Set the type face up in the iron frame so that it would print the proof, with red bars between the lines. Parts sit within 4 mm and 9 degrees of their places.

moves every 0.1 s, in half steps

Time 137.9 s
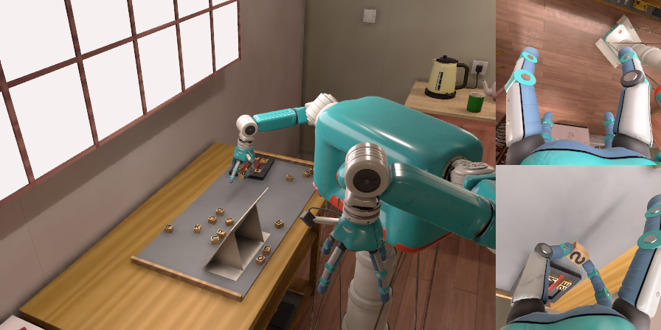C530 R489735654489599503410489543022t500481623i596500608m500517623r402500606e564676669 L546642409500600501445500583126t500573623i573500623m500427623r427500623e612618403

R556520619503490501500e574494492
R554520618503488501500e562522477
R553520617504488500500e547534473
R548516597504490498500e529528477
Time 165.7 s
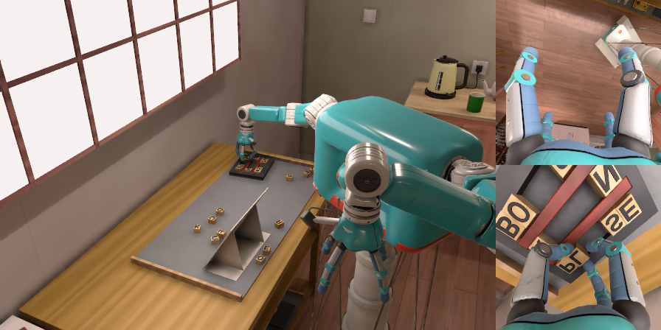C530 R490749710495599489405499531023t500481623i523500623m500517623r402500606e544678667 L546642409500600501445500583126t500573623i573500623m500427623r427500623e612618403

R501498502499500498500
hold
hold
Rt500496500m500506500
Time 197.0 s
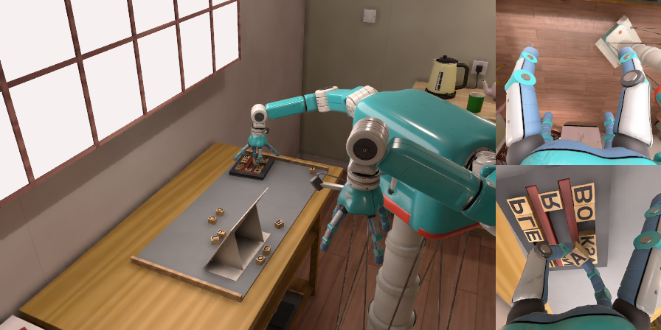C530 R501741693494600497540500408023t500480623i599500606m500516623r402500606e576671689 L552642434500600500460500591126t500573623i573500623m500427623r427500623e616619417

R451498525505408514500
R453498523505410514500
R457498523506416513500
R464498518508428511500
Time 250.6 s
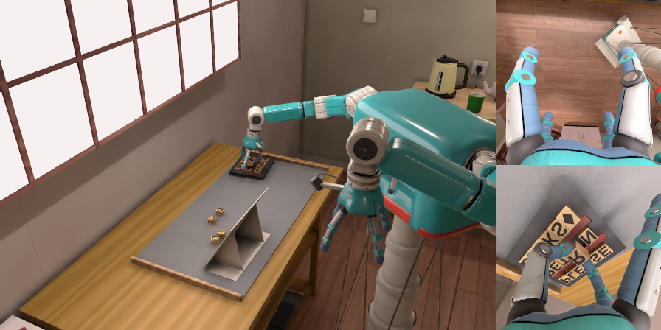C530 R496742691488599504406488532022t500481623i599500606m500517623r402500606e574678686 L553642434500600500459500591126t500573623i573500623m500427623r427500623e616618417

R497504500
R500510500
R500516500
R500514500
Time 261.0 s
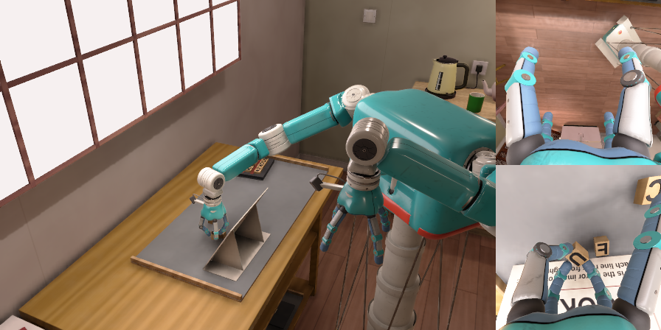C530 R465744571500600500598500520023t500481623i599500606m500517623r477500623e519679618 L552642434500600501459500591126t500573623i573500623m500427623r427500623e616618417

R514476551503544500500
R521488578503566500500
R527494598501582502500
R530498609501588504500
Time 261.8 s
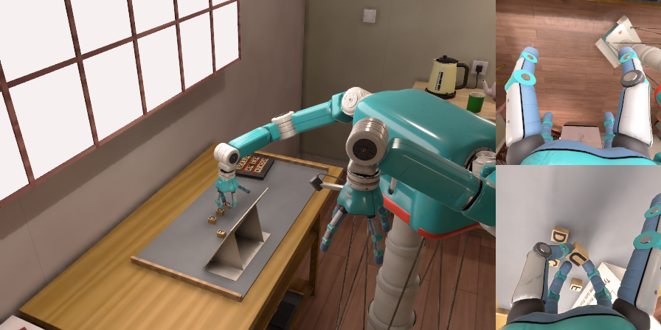C530 R476742610497600504557505418023t500481623i599500606m500517623r477500623e533682654 L552643434501600501459500591126t500573623i573500623m500427623r427500623e616618417

R528498610502594506500
R529498607500592507500
R530498609500592507500
R530498609500592507500
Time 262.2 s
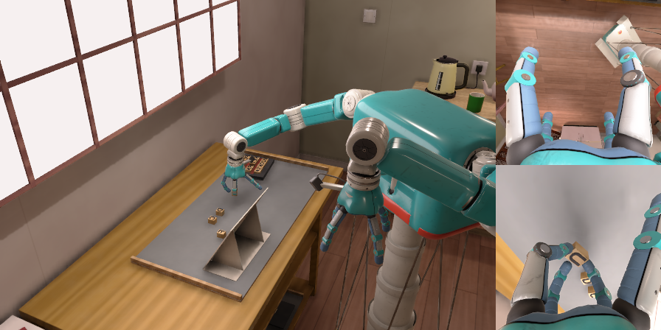C530 R482742635496600507490507401023t500481623i599500606m500517623r477500623e545681669 L552642434501600501460500591126t500573623i573500623m500427623r427500623e616618417

R530498609499592508500
R530498609499590508500
R530498609500590510500
R529498607500592510500e556498531
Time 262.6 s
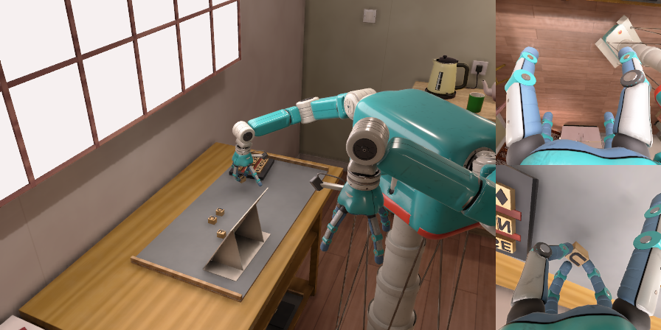C530 R488742658494599510428503430023t500481623i599500606m500517623r477500623e558678680 L552642434501600501460500591126t500573623i573500623m500427623r427500623e616618417

R528498610498592511500e554502525
R530498609498592511500
R529498607498590511500
R527498598498582511500
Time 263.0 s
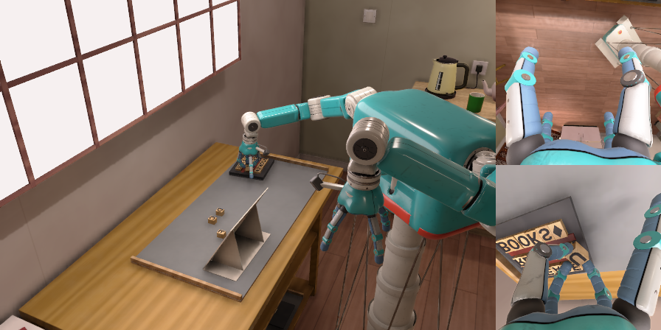C530 R494741682493599512400494493023t500481623i599500606m500517623r477500623e569678684 L552642434500600501460500591126t500573623i573500623m500427623r427500623e616618417

R524498583498570511500
R516498555499548508500
R509498530501526504500
R504498512
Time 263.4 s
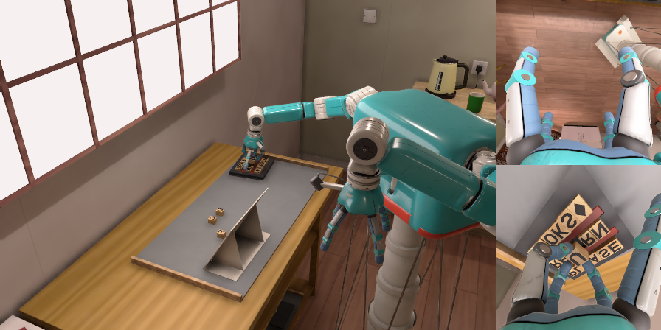C530 R498741696492599514406488531023t500481623i599500606m500517623r477500623e574679686 L553642434500600500460500591126t500573623i573500623m500427623r427500623e616618417

R501498502500502500500
R500498500
hold
Rt500501501m500500501r490500500
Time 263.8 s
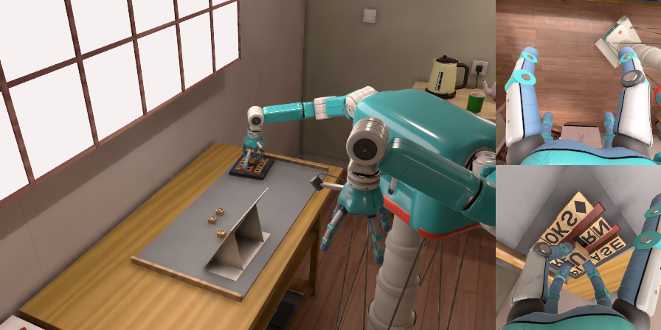C530 R498742696492599514406488532023t500481623i599500606m500517623r477500623e574679686 L552642434500600500460500591126t500573623i573500623m500427623r427500623e616618417

Rt500502501r484500502
Rt500504501r481500503
Rt500505500m500497500r481500502
Rt500505498m500495499r480500500
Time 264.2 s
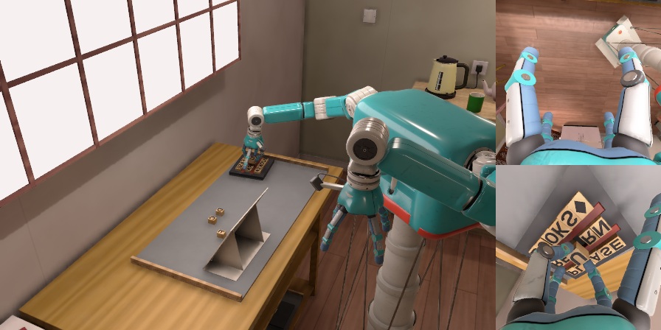C530 R498742696492599514406488532024t500482625i599500606m500519625r458500626e574679686 L552642434500600500459500591126t500573623i573500623m500427623r427500623e616618417

Rt500504496m500492497r480500498
Rt500503495m500490495r480500497
Rt500502495r481500495
Rm500490495r481500494
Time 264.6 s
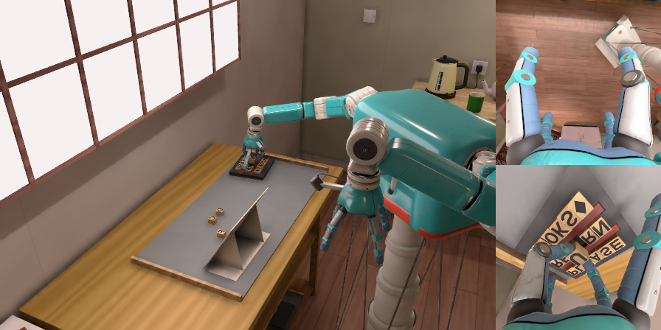C530 R498742696492599514406488532023t500481622i599500606m500517624r434500623e574679686 L552642434500600500459500591126t500573623i573500623m500427623r427500623e616618417

Rm500490494r481500492
Rt500505500r482500491
hold
hold
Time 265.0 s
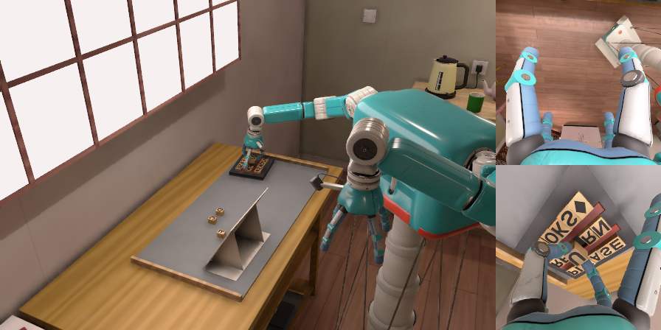C530 R498742696492599514406488532022t500479623i599500606m500515622r413500614e574679686 L552642434500600500459500591126t500573623i573500623m500427623r427500623e616618417

hold
hold
hold
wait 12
R497498500499500496500
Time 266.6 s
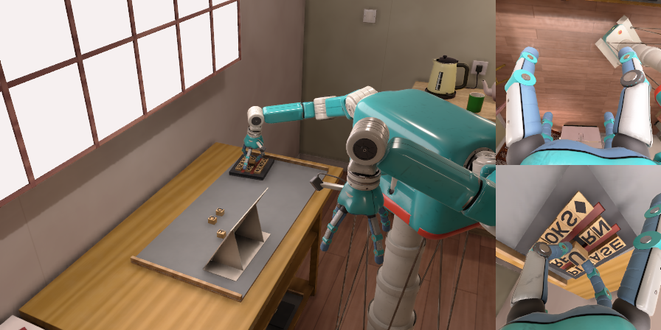C530 R498742696493599514406488532022t500479623i599500606m500515621r411500613e574679686 L553642434500600500459500591126t500573623i573500623m500427623r427500623e616618417

R494498499499500491500
R494498499498498490500
R494500499498498490500
R497498500498500494500
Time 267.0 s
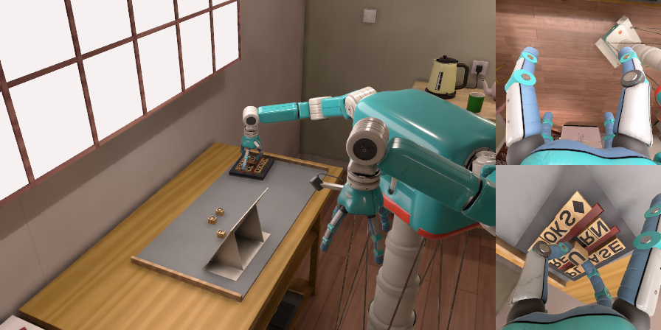C530 R496742696500599512405496531022t500479623i599500606m500515621r411500613e569678684 L552642434500600501460500591126t500573623i573500623m500427623r427500623e616618417

hold
hold
hold
R500500500
R500502500503500500500
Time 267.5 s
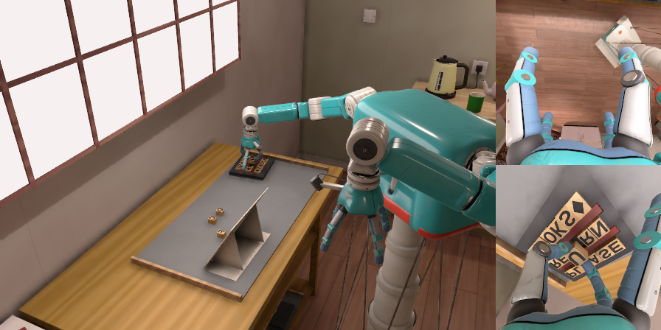C530 R497742696500599513405496531022t500479623i599500606m500515621r411500613e568678684 L552642434500600500459500591126t500573623i573500623m500427623r427500623e616618417

R500502500
R500502500502502499500
R500504500
R500506500
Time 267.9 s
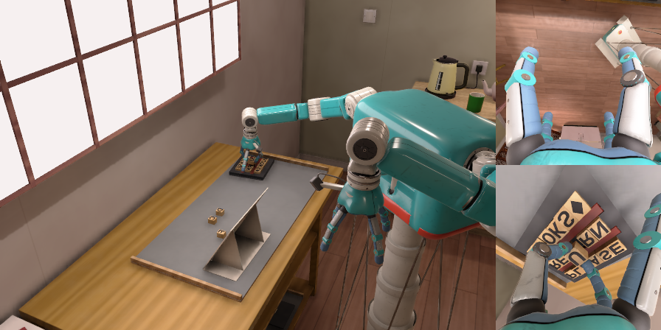C530 R496743696501599514405496532022t500479623i599500606m500515621r411500613e568679683 L552642434500600500459500591126t500573623i573500623m500427623r427500623e616618417

R500504497
hold
R500498497
hold
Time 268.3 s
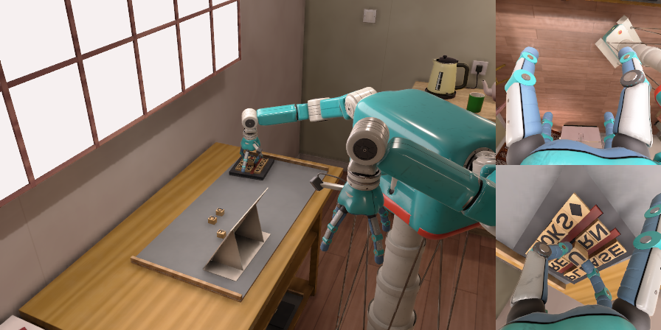C530 R496744695501599514405496532022t500479623i599500606m500515621r411500613e567679683 L552642434500600500459500591126t500573623i573500623m500427623r427500623e616618417

R501494502492498503500
R502492506485498506500
R503492505480500507500
R502494503476500507500
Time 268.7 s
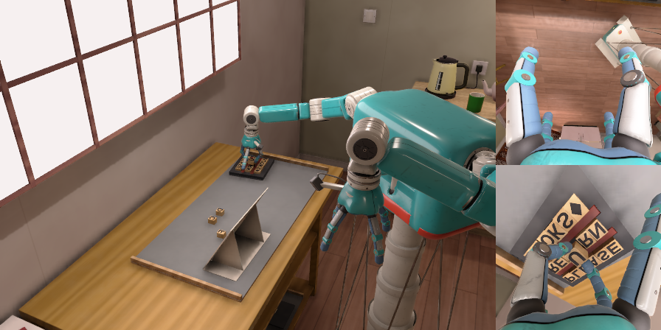C530 R496743695497600502405496532022t500479623i599500606m500515621r411500613e569679684 L553642434500600500460500591126t500573623i573500623m500427623r427500623e616618417

R501496504477498509500
R502498506483498507500
R502502503491500504500
R503504500
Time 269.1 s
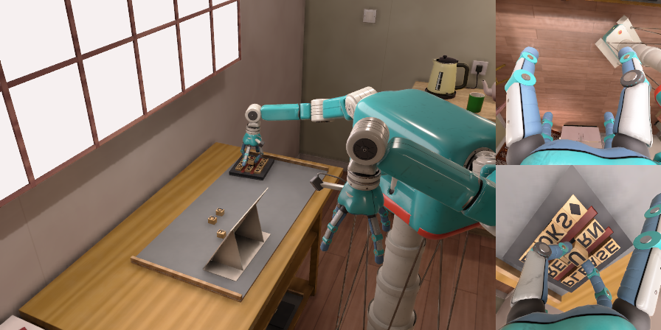C530 R496743696493599491405496532022t500479623i599500606m500515621r411500613e570680683 L552642434500600500460500591126t500573623i573500623m500427623r427500623e616618417

R502502503
R502500506
R502500506
R501500502502500499500
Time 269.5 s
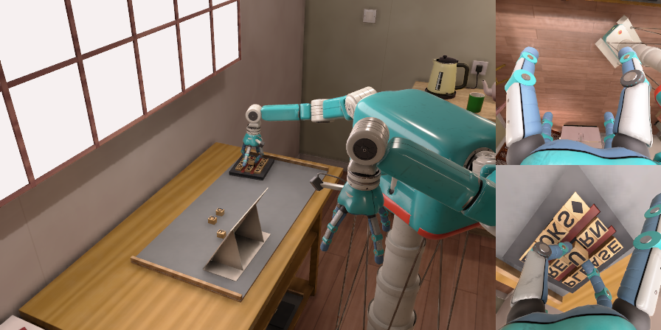C530 R497744697493599491405496532022t500479623i599500606m500515621r411500613e570681683 L552642434500600500460500591126t500573623i573500623m500427623r427500623e616618417

R500502497506500498500
R499506496512500496500
R499508496515500494500
R497508495514500495500
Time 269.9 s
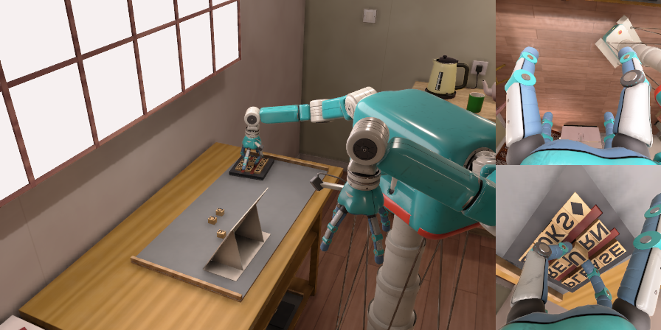C530 R496746696496600500405496531022t500479623i599500606m500515621r411500613e569681683 L552642434500600500460500591126t500573623i573500623m500427623r427500623e616618417

R500506497508500497500
R504504499
R503502500498500497500
R500500500495500493500
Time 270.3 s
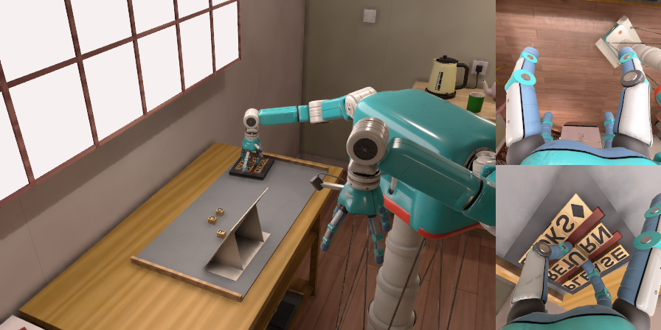C530 R497747696498600501405498531022t500479623i599500606m500515621r411500613e568681682 L553642434500600500459500591126t500573623i573500623m500427623r427500623e616618417

R496500501496500491500
R497502502496500488500
R498502501496500488500
R500500500496500491500
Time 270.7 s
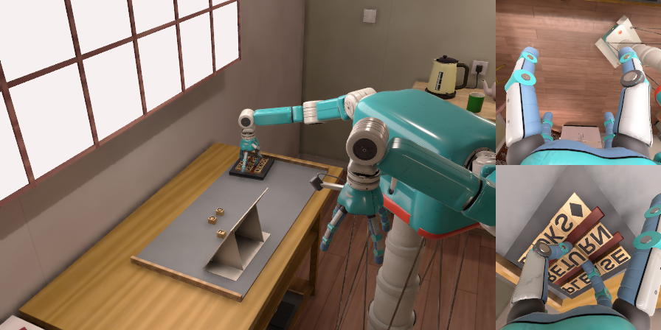C530 R496748696507600498405507531022t500479623i599500606m500515621r411500613e562681680 L552642434500600500460500591126t500573623i573500623m500427623r427500623e616618417

hold
hold
hold
Rt500494500m500508499r493500495
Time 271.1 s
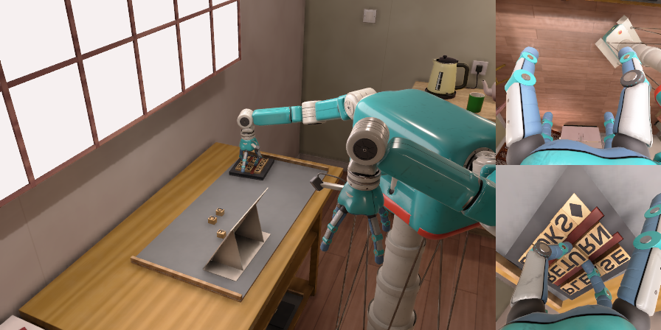C530 R496748696508600498405508531023t500479623i599500606m500515621r411500613e561681679 L552642434500600500459500591126t500573623i573500623m500427623r427500623e616618417

Rt500491500
Rt500489499m500508498r493500495
Rt500498500m500507501r496500497
Rt500504500m500505502r497500498
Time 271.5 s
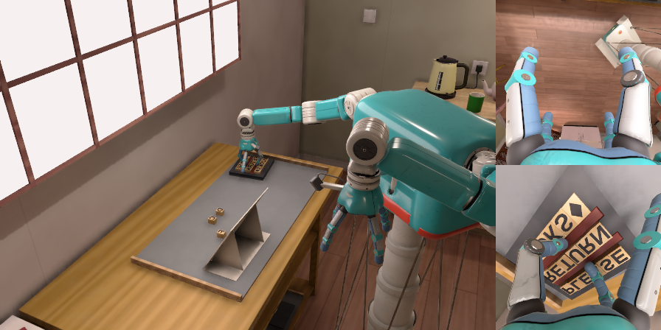C530 R496748696508600498405508531037t500472623i599500606m500523620r403500607e561681679 L552642434500600501459500591126t500573623i573500623m500427623r427500623e616618417

Rt500509501m500503504
Rm500501503
Rm500501503
Rm500503503
Rm500505503
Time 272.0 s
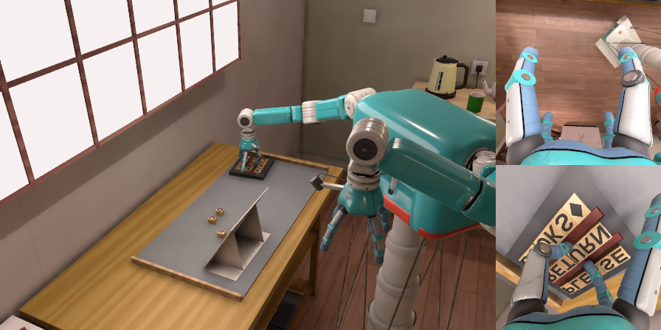C530 R496747696508600498405508531028t500480623i599500606m500521623r401500606e561681680 L553642434500600501460500591126t500573623i573500623m500427623r427500623e616618417

Rm500507502
Rm500508500
Rm500509499
Rm500508498
R498494501m500509499
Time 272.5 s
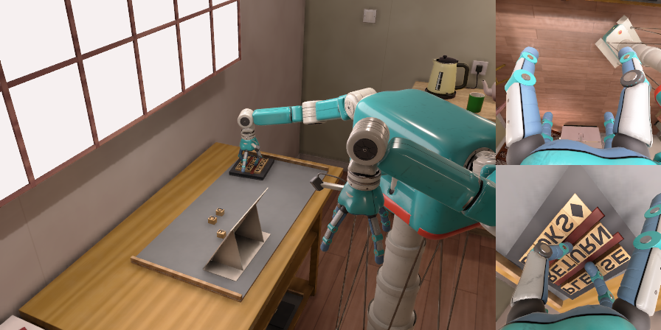C530 R496748696508600498405508531029t500480623i599500606m500523621r401500606e561681680 L553642434500600501460500591126t500573623i573500623m500427623r427500623e616618417

R498486501
R502468496m500506503
R509448489m500498503
R520428476502500503500m500494502
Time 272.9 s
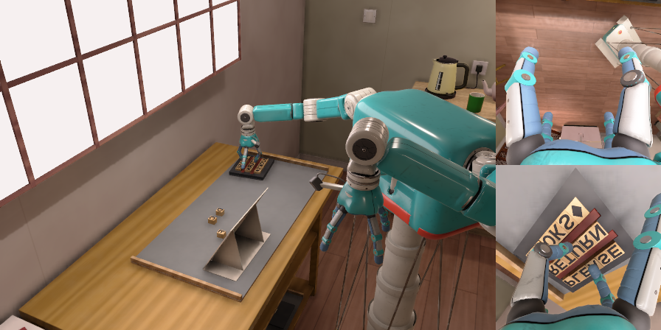C530 R497741695508600498405508531037t500480623i599500606m500530622r401500606e563678682 L552642434501600500460500591126t500573623i573500623m500427623r427500623e616618417

R533414457502500506500m500493501
R542404446501500509500
R546404443501500509500
R538422454502500506500
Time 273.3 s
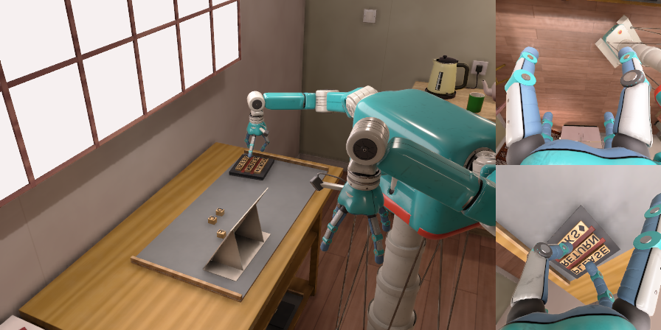C530 R505722684501600500405501531030t500480623i599500606m500524623r401500606e577672689 L553642434501600501459500591126t500573623i573500623m500427623r427500623e616618417

R524452471
R510478486
hold
hold
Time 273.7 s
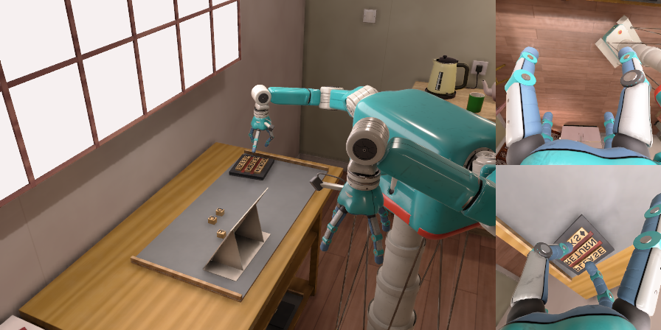C530 R508715680500600500405500532030t500480623i599500606m500524623r401500606e579670690 L552642434500600500460500591126t500573623i573500623m500427623r427500623e616618417

hold
Rt500474500i452500518m500521500r548500518
Rt500471500i458500517m500531499r542500517
Rt500464499i476500509m500534500r524500509
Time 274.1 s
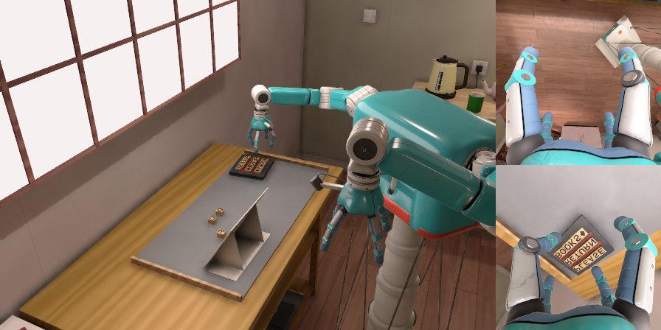C530 R508716680501600500405501531075t500456624i562500623m500544624r438500623e579670690 L552642434500600500460500591126t500573623i573500623m500427623r427500623e616618417

Rt500468499i505500501m500533499r496500501
Rt500477499i509500501m500519500r492500501
Ri507500500m500511499r493500500
Rm500505499
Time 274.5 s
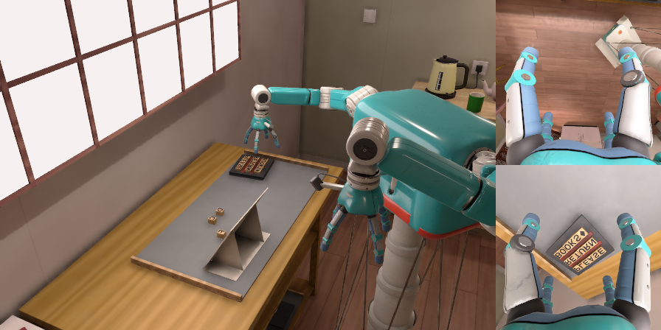C530 R508716680500600500405500531126t500428623i572500624m500570624r429500623e579670690 L552642434500600500459500591126t500573623i573500623m500427623r427500623e616618417

Rt500499500
Rr499500500
Rm500501500
hold
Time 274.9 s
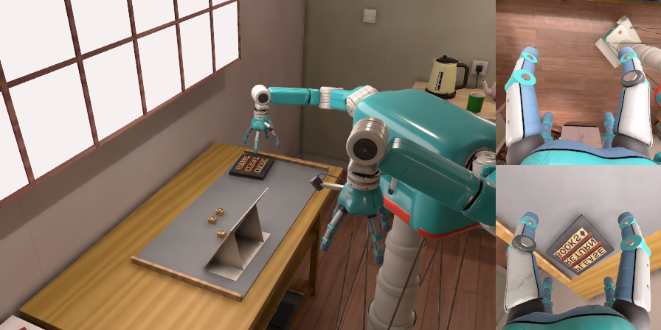C530 R508716680500600500405500531126t500427623i573500623m500572623r427500623e579670690 L552642434500600500459500591126t500573623i573500623m500427623r427500623e616618417

hold
hold
hold
hold
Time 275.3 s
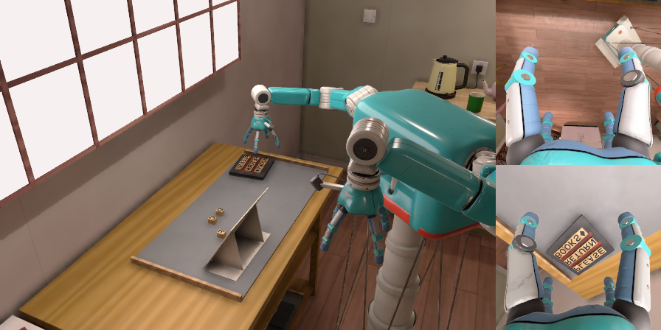C530 R508716680500600500405500531126t500427623i573500623m500573623r427500623e579670690 L552642434500600500459500591126t500573623i573500623m500427623r427500623e616618417

done
